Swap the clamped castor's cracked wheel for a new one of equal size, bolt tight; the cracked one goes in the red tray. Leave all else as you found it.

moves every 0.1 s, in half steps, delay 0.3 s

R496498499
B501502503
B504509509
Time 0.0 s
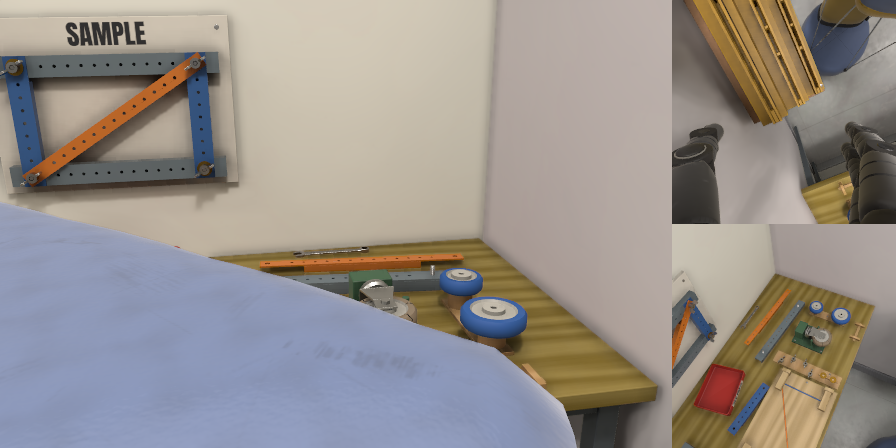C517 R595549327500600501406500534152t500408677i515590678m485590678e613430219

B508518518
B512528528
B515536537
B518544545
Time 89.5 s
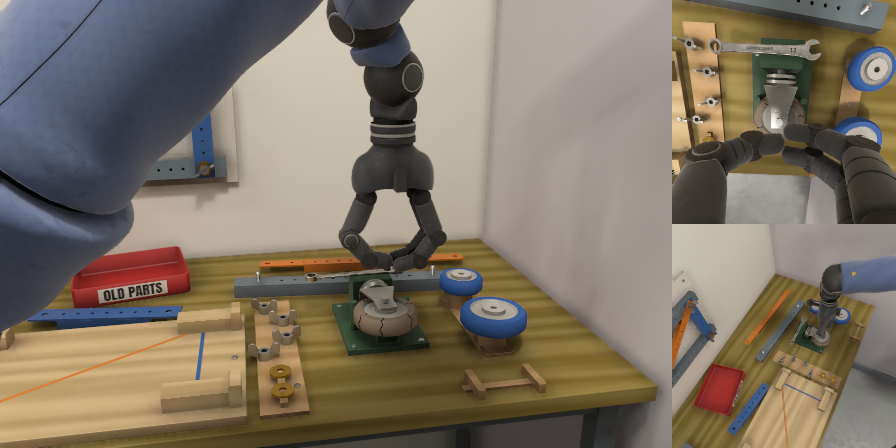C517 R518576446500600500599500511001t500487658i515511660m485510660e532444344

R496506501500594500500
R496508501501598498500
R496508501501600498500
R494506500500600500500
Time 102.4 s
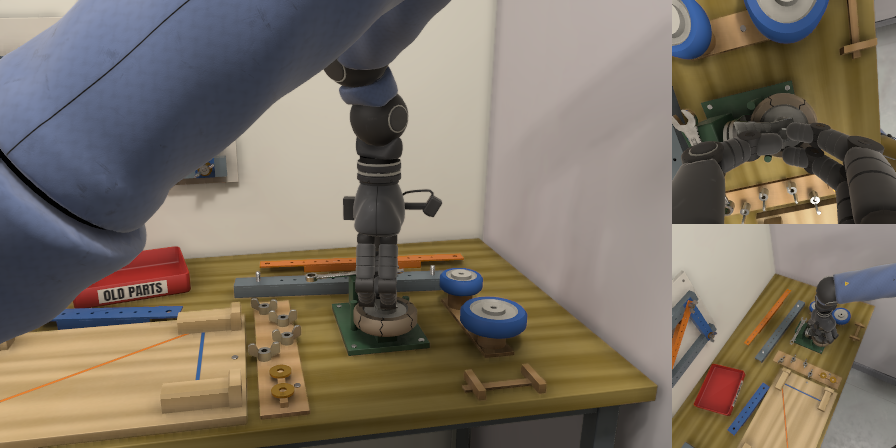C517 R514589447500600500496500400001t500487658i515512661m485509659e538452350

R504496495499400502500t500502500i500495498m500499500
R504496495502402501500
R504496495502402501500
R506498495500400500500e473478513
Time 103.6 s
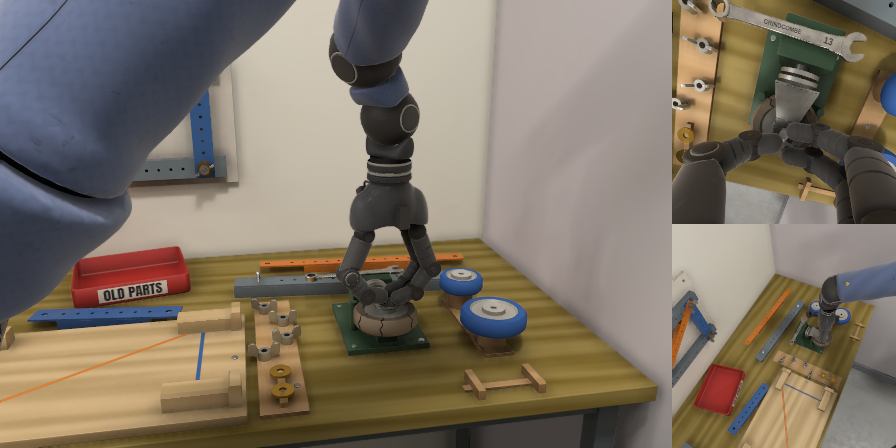C517 R517589445500600500592500540001t500487659i515512661m485508659e527440351

hold
Ri500495498
Rt500501499i500497499
Rt500499500i500500499
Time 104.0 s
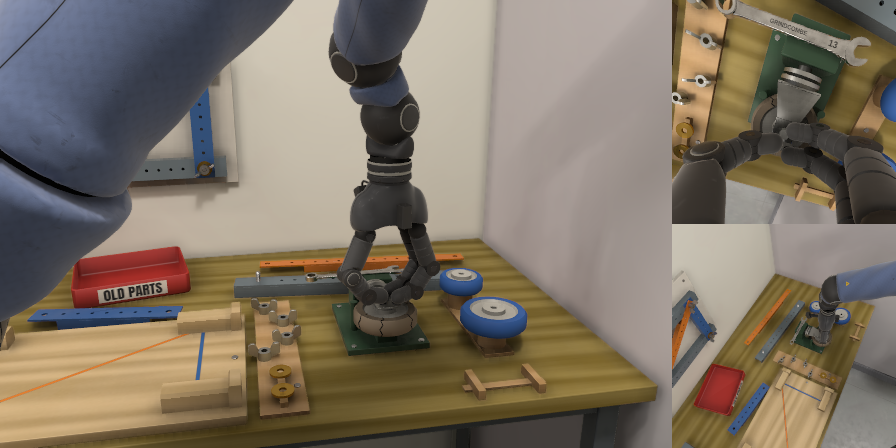C517 R517589445500600500591500542000t500487659i515512661m485507659e527440351

Rt500498500i500502500m500502500
R497494497500502500500t500497499i500503499m500504500
R497494497500518500500t500496499i500504499m500505500
R496496499501540498500t500495500i500505499m500507501
R496498499501564498500t500497500i500504499m500506501
R492498498500584500500i500502500m500505501
R492498498502594501500
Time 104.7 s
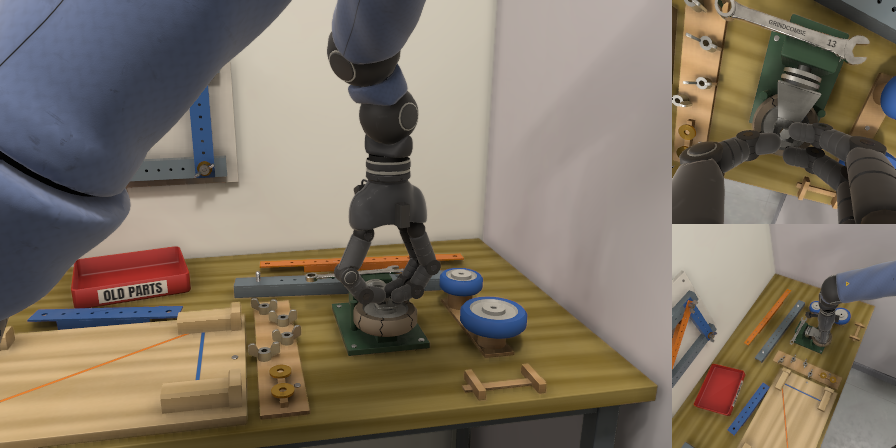C517 R517588445500600500593500537006t500484659i515515661m485511659e527440351

R492498500501598498500i500499500
R492498500501598498500
R493498502501598498500
R493498502500598500500
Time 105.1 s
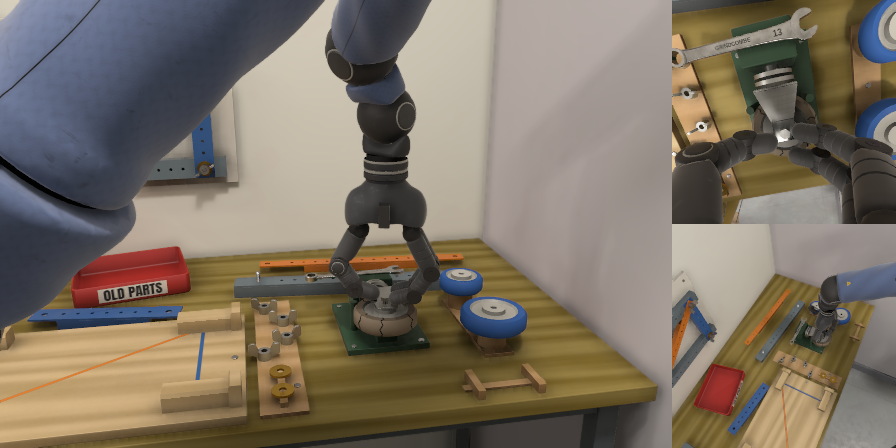C517 R516588445500600500598500480014t500481659i515518661m485517660e532445349

R494498505500598500500
R496498505500598500500
R496498505501598498500
R498498506501600498500
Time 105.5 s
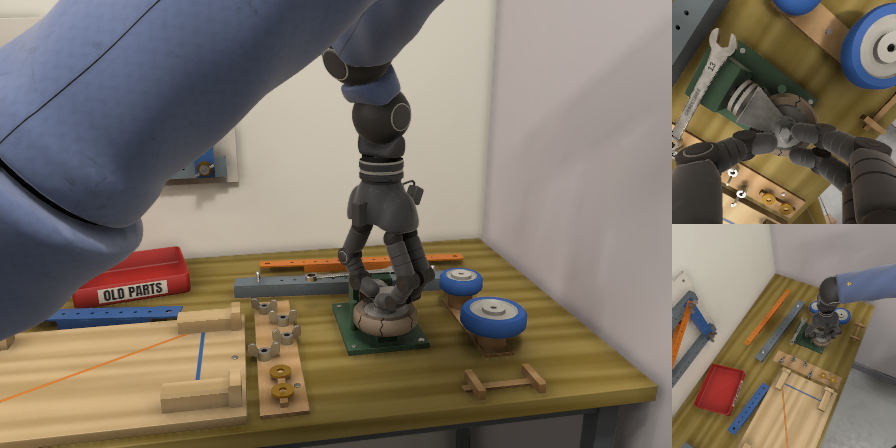C517 R515588445500600500560500420014t500481659i515517660m485517660e537451348

R499498504500598500500
R501498502500598500500
R501498502501596498500e516526509
R503496505501596498500
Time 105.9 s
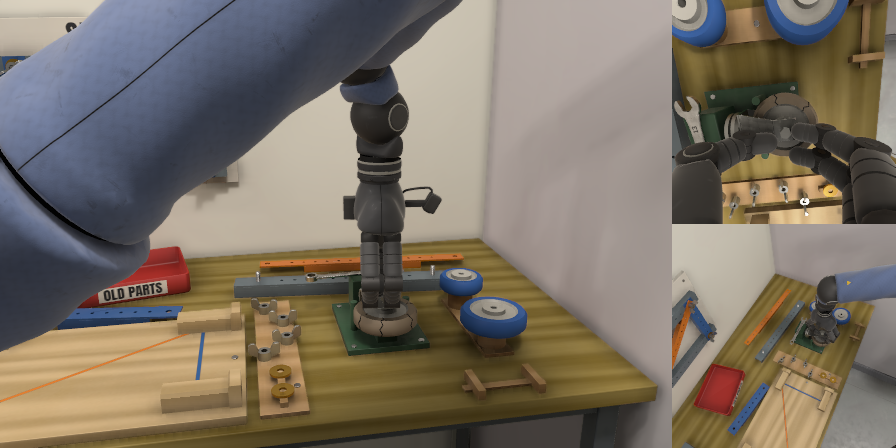C517 R514589447500600501490501400014t500481659i515517660m485517660e542457349

R503496503500596500500
R504498501500598500500
R506498500500600500500
R504498499500598500500
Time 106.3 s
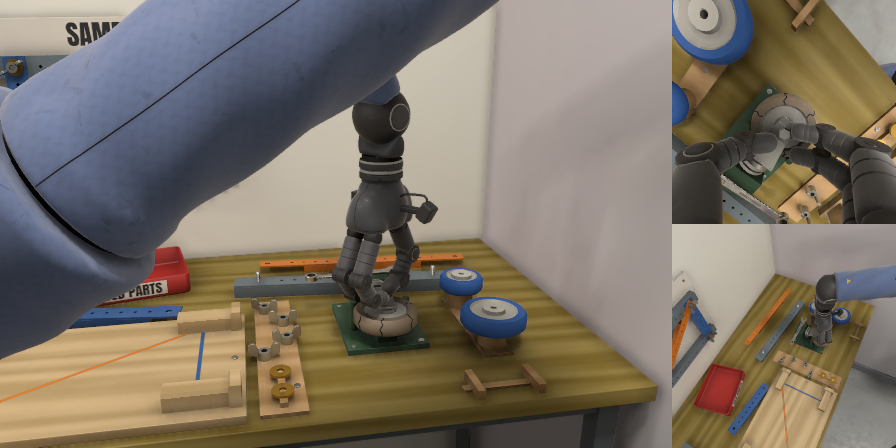C517 R515589448500600501427501432014t500481659i515517660m485517660e546463349

R505498497501598498500
R503498497499596498500e510518503
R503498497500586500500e491484503
R503496497500568500500e487476502
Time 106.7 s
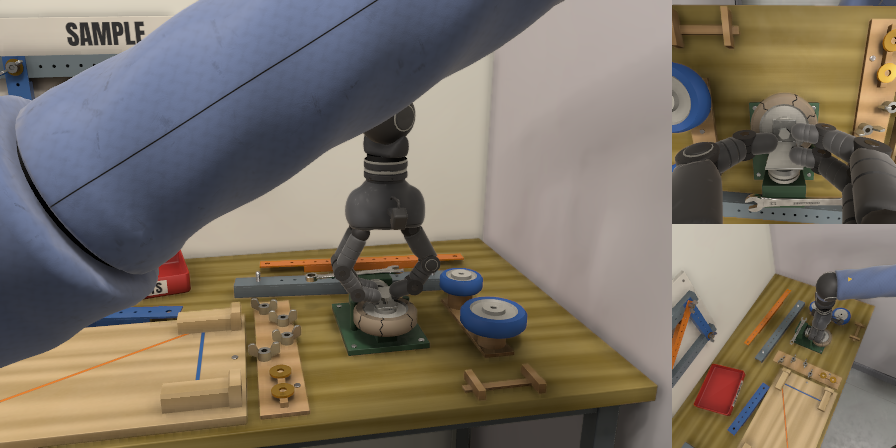C517 R516589449500600501400500498014t500481659i515517660m485517660e550469349

R502496494500540500500
hold
R499496498500502500500
hold
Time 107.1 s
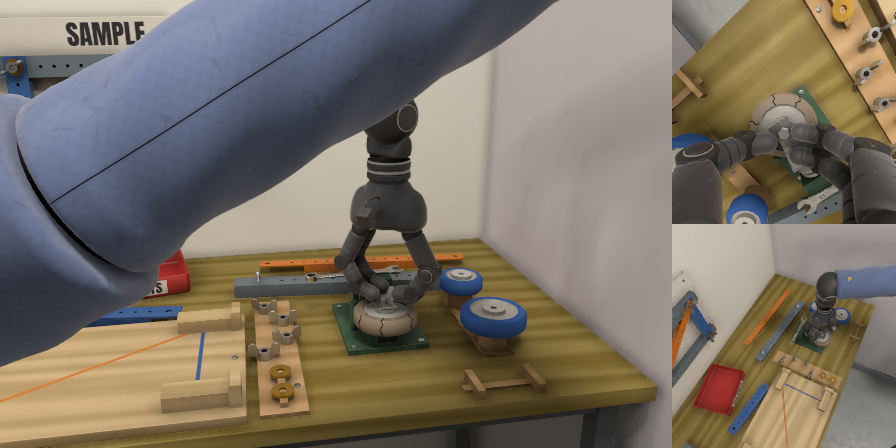C517 R517589448500600500418500557014t500481659i515517660m485517660e549468349

hold
hold
hold
R500498500500504500500t500506500i500495500m500495500
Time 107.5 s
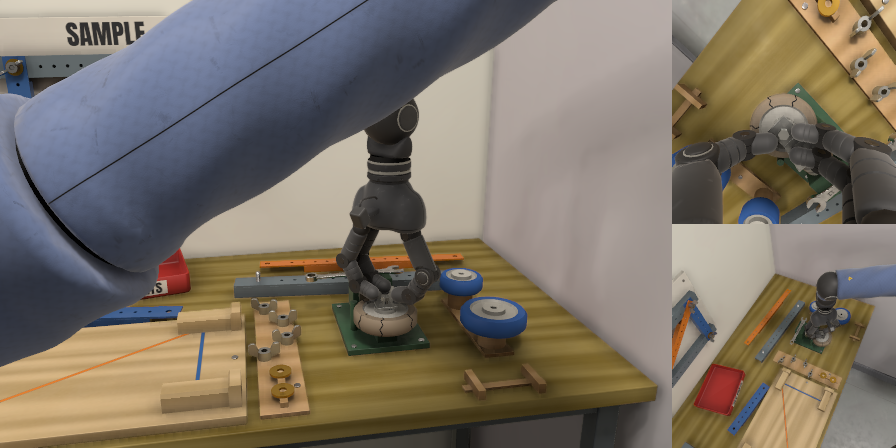C517 R517589448500600500422500562014t500481659i515517660m485517660e549468349

R500498500500508500500
Ri500495500m500495500
Rt500499499i500494499m500495500
Ri500499499m500495500
R499498498501494498500m500495500
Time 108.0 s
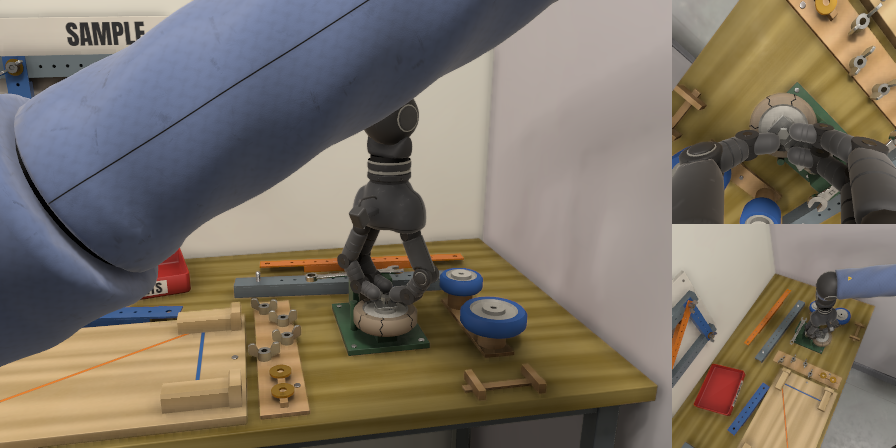C517 R517589448500600500424500564007t500485659i515514660m485514660e549468349

R499498498501474498500t500502499i500498499m500500499
R496496499500452500500t500505498i500496498m500500498
R494496500499428502500i500495498m500500498
R492496500499410502500t500505498i500494498m500498499e484478505
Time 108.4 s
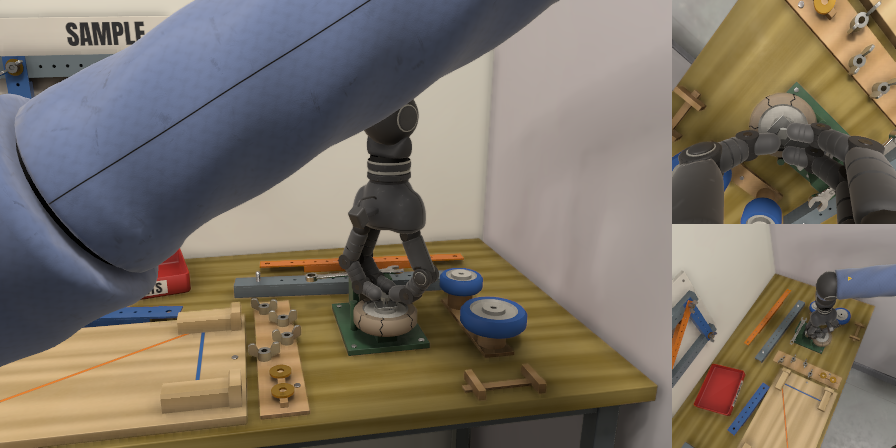C517 R517589448500600500423500564004t500484658i515513660m485509660e549468349

R492496498500402500500t500505497i500494497m500498499e482474505
R492496498502400501500t500505497i500493497m500497499e484476505
R492498498501400502500m500498499e484478505
R493498496500402500500t500503499i500494498m500499501
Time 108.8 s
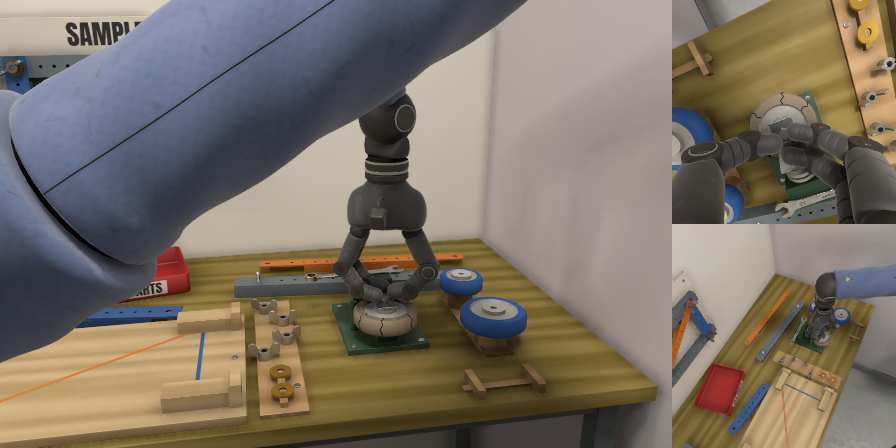C517 R516589449500600500402500519001t500487658i515512660m485508658e547464350

R495496494500402500500i500495498m500501501
R495496494500400500500
R496496493499402502500
R496496493499400502500
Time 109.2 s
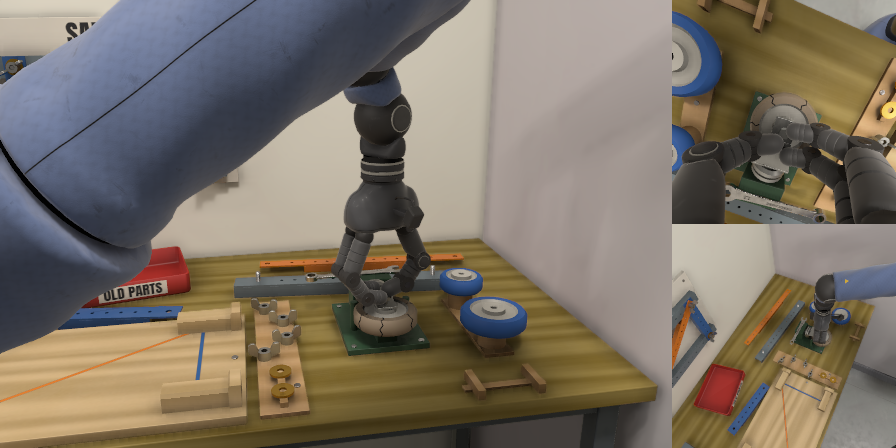C517 R515589448500600500415500448000t500488657i515512660m485506657e542458351

R499498491501400502500t500501499e479474502
R500496492502400501500e477472501
R500496492500400500500
R502498494500402500500
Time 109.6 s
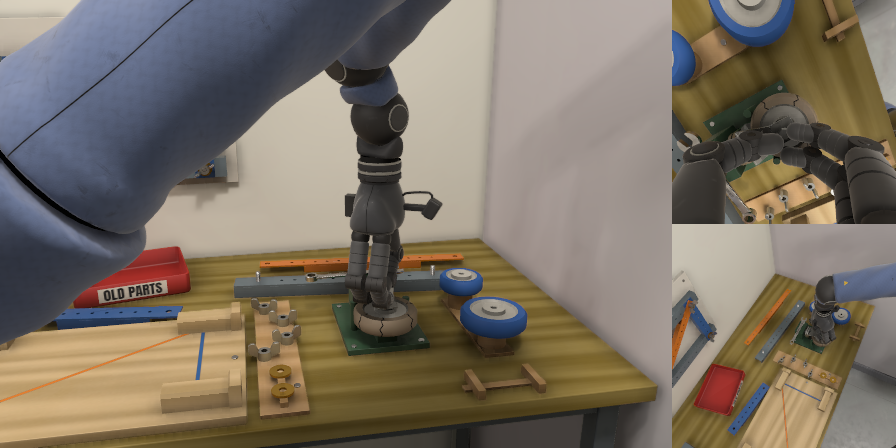C517 R514589447500600500472500404000t500488658i515512660m485507658e538453351

R504498495499400502500
R504496495499400502500
R504496495502402501500
R506496495502402501500e475476507
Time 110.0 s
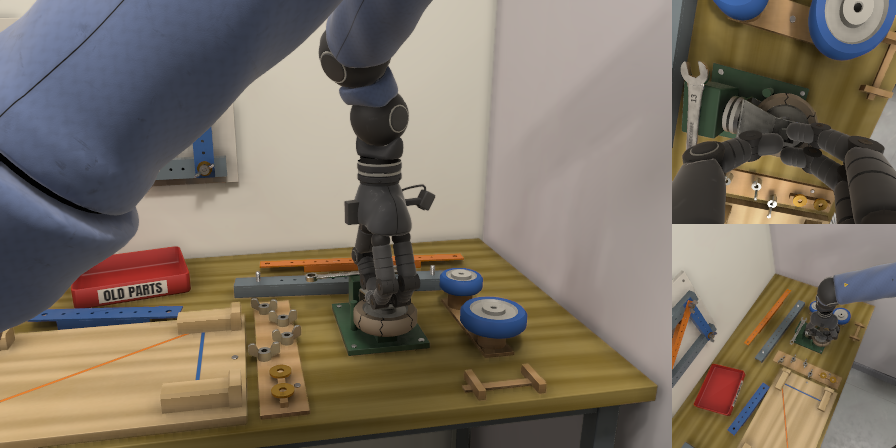C517 R514589446501600500544500410000t500488657i515512660m485507658e532446351

R505496497499400502500
R504496499499400502500
R504496499500406500500e491494508
R504494499500420500500e530526492
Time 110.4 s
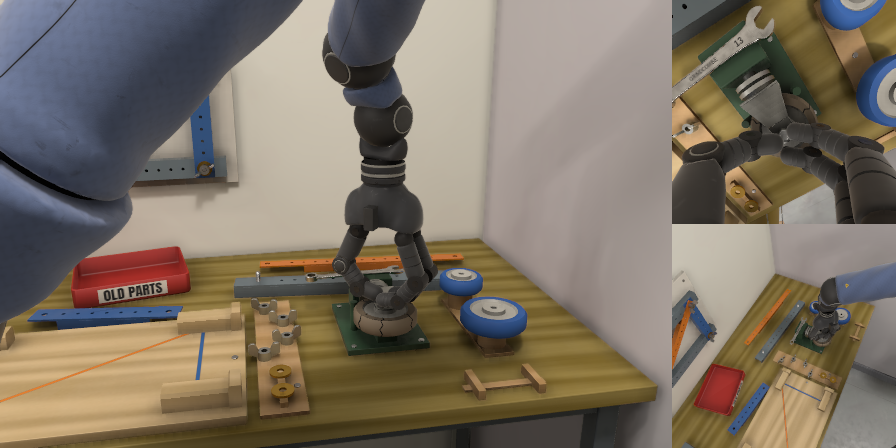C517 R516589445501600501593500463000t500487658i515512660m485507658e527440351

R502494501500442500500t500501500m500501501e551546484
R500494500500470500500
R498492499500492500500
Rt500502499i500496498
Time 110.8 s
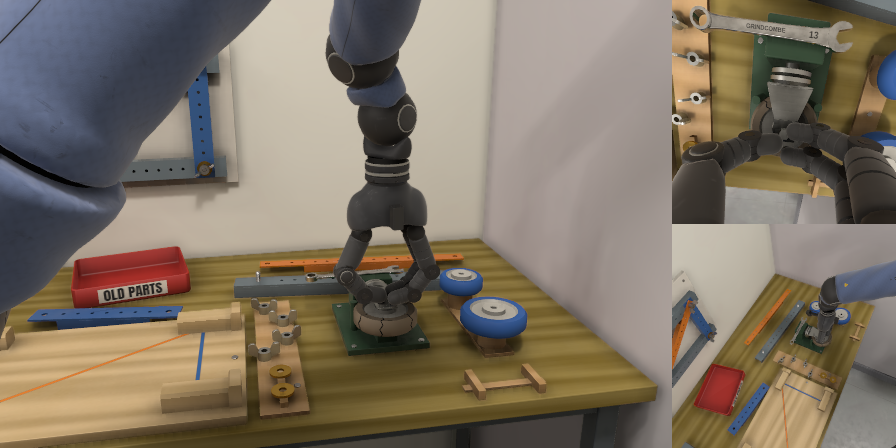C517 R517589445501600500596499530000t500487658i515512660m485507658e525439352

hold
hold
R499502498
R499506498t500501500i500499500
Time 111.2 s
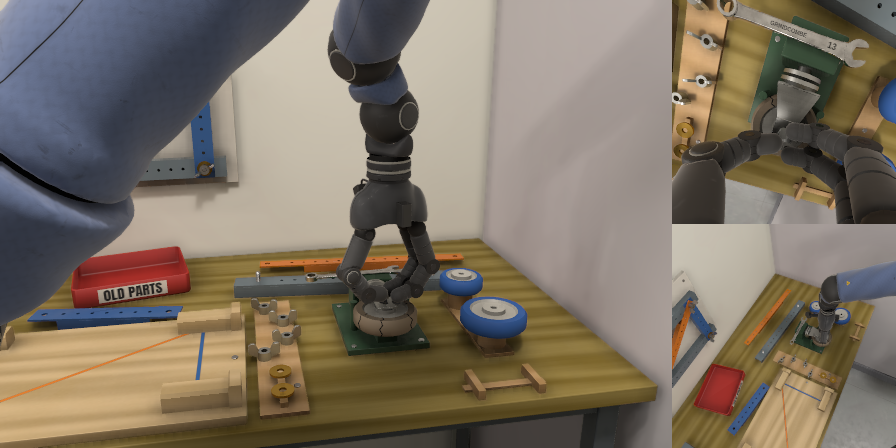C517 R517588445500600500591500542000t500486659i515511660m485507659e529442350

R498504499500502500500t500499500i500501500
R499500498500506500500t500498500i500502500m500502500
R497500497500518500500t500496500i500503500m500504500
R497498497500530500500t500495500i500504500m500505500
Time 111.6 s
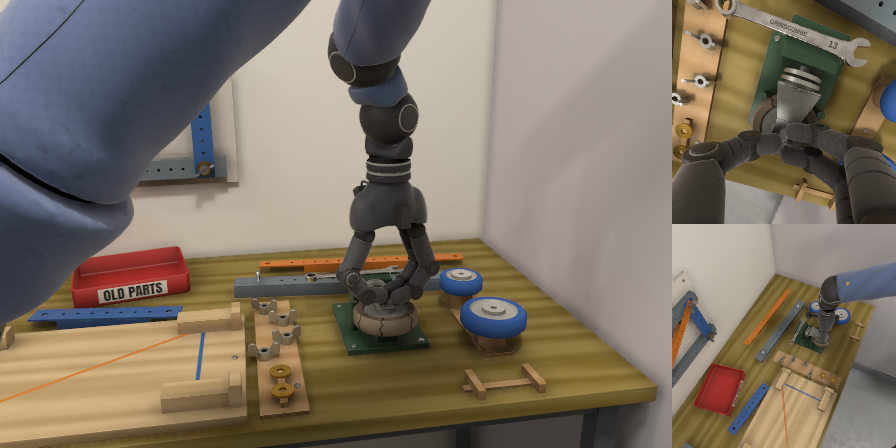C517 R517589445500600500591500542000t500487658i515511660m485507659e529443350

R497498497500534500500t500495500i500506500m500508500
R497496497501532498500t500498500i500504500m500507501
R497496497501520498500
hold
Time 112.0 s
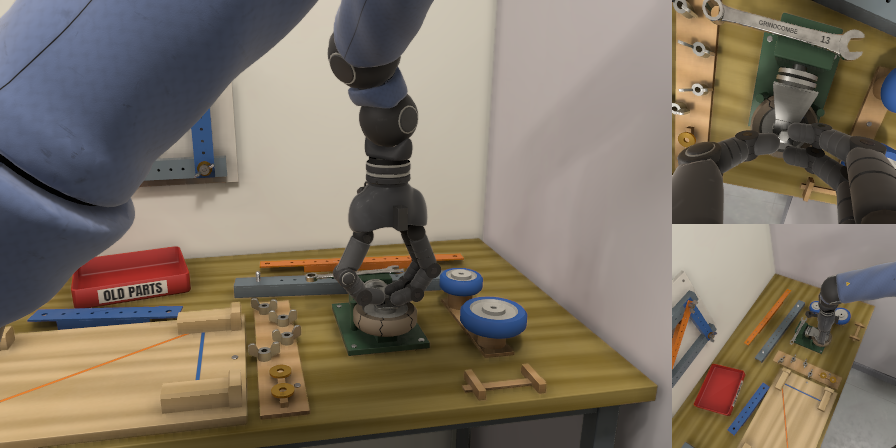C517 R517589445500600500595500530007t500483658i515514660m485511659e530444350

hold
hold
hold
R499498496499490502500t500506500i500495500m500495500
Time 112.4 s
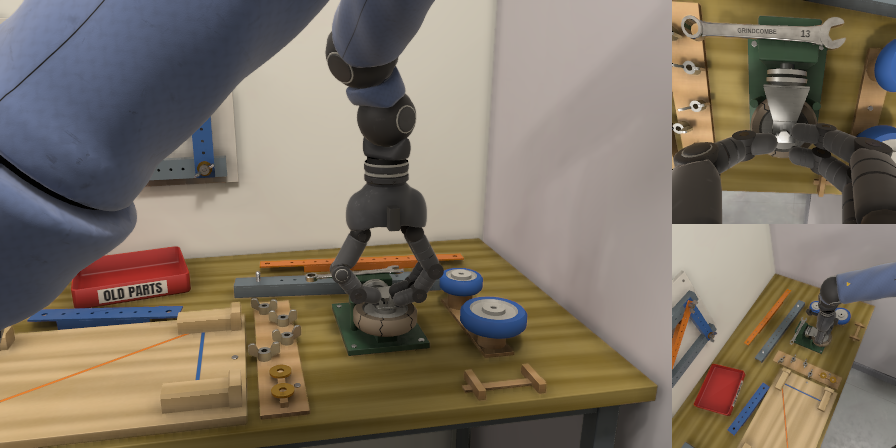C517 R516589445501600500599499515014t500481658i515518660m485517660e531445350

R502498494499480502500
R501496496499484502500i500495500m500495500
R499496498t500504500i500495500m500495500
Rt500498500i500500499m500495500
Ri500500499m500495500
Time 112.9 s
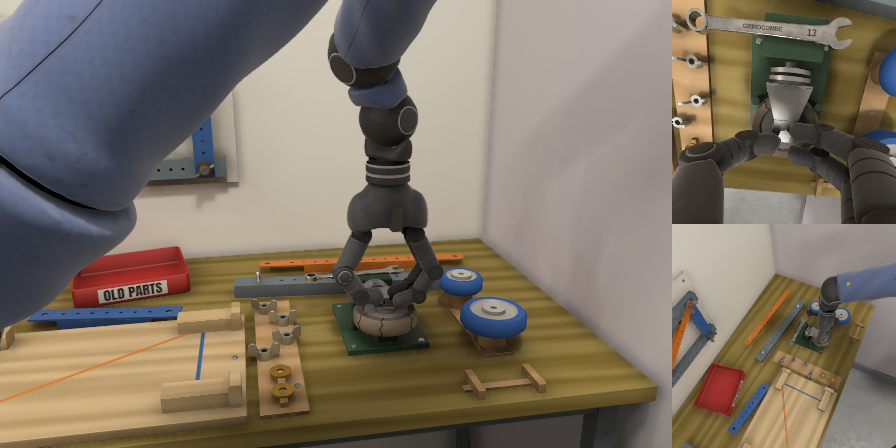C517 R517589445500600500597500523007t500485659i515515660m485514660e531444350

Rt500501498i500497498m500500499
R499496498t500505497i500495498m500499498
R499488498t500507496i500493497m500498497
R499480498t500504499i500495498m500499499
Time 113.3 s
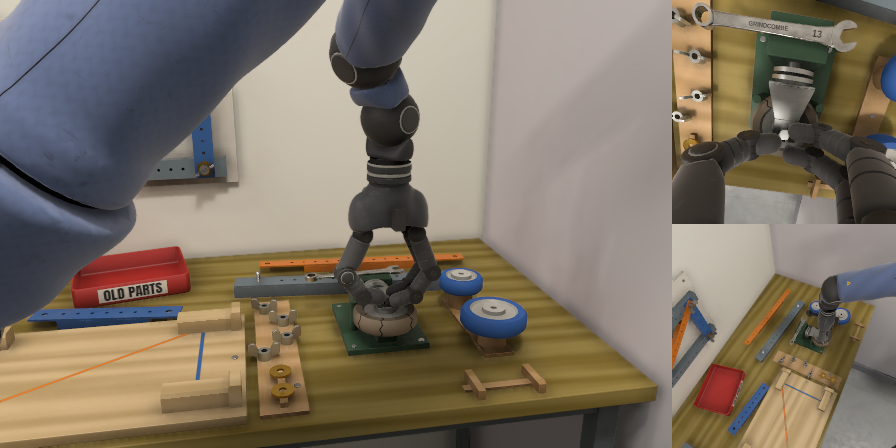C517 R517589444499600500597501525004t500485659i515514660m485509660e531444350

R499472498t500502500i500496499
R499466498m500501501
R499458498m500500501e496492486
R500452500e508504481
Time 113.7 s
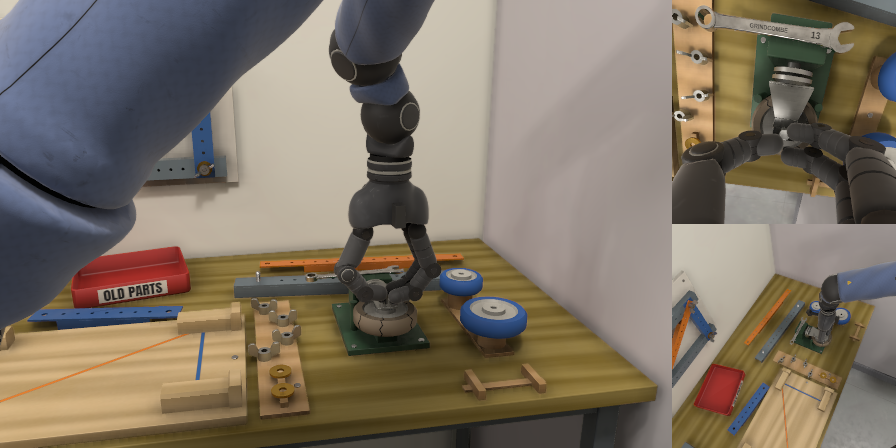C517 R517588444499600500597501525000t500488657i515513660m485507658e531444349

R503458503500504500500e517516484
R508470507500508500500e520520496
R518484516500516500500i500496498e515518511
R530492526500524500500
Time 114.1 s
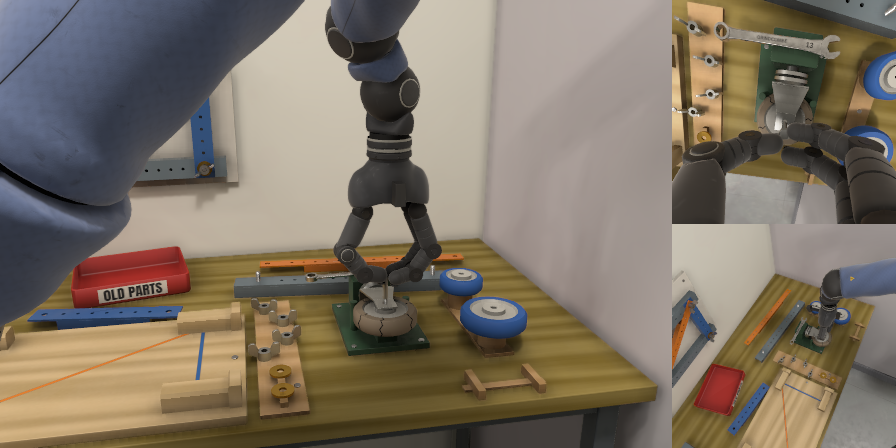C517 R517580444499600500597501525000t500487658i515512660m485508659e530442345

R539498535501534498500
R549498544501544498500
R558498551501550498500
R560496556501552498500
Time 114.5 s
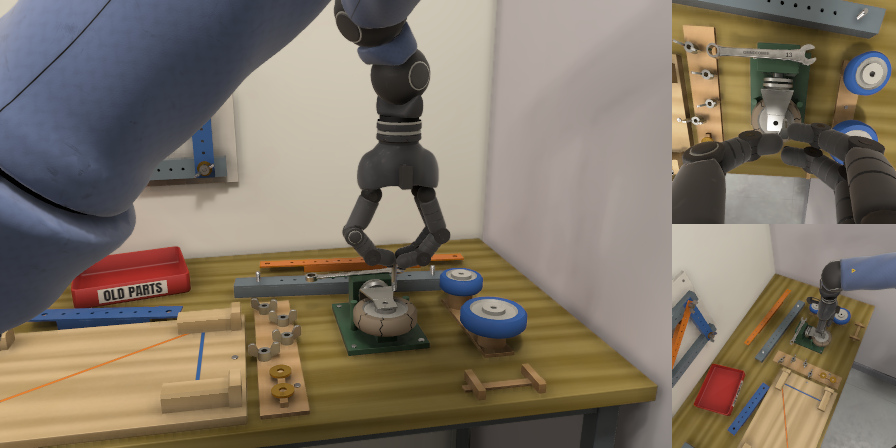C517 R521576448499600500599501514000t500487658i515512660m485507659e532445345

R559496554501550498500
R554496548501546498500
R545496539501538498500
R536496532501530498500
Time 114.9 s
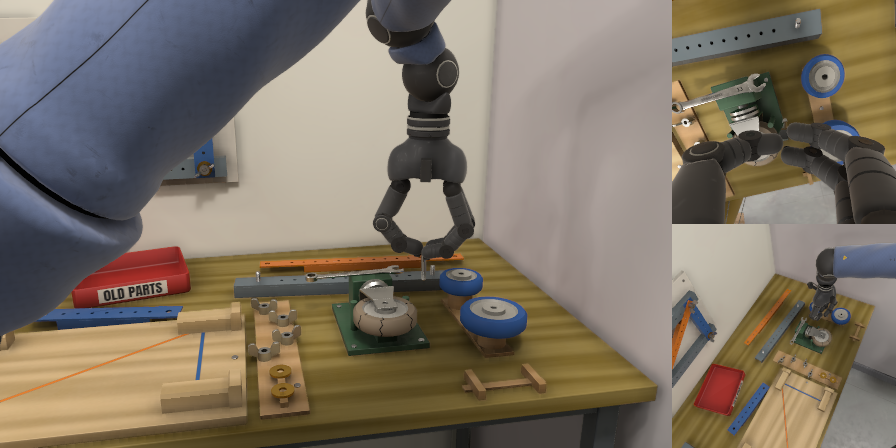C517 R533576459499600500598501479000t500487658i515512660m485507659e535449354

R528496525501524498500
R521498519501520498500
R514496515502514499500
R512498510502512499500
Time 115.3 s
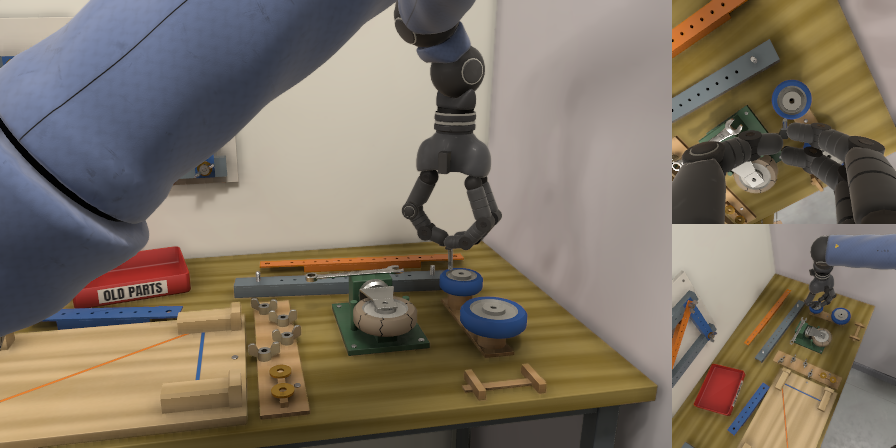C517 R543576469499600500587501451000t500487658i515512660m485507659e536454362

R508500507501508498500
R507502504500506500500
R503504503
R501506498
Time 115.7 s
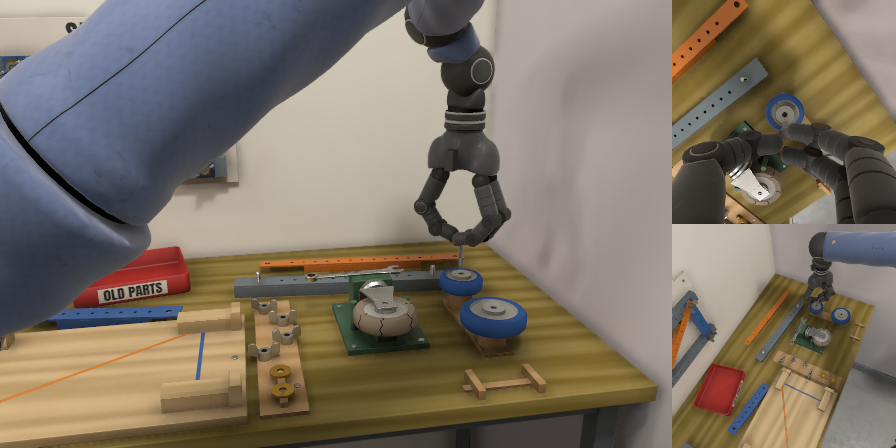C517 R547576473499600500581501441000t500487658i515512660m485507659e537456365

R499502498
hold
hold
hold
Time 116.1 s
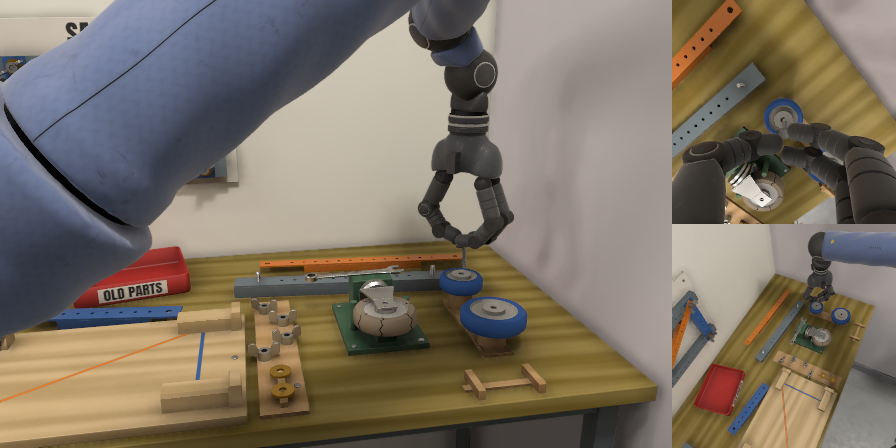C517 R548578474499600500579500438000t500487658i515512660m485507659e537457366

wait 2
R497498497
hold
R496498499
R496498499
R497498497
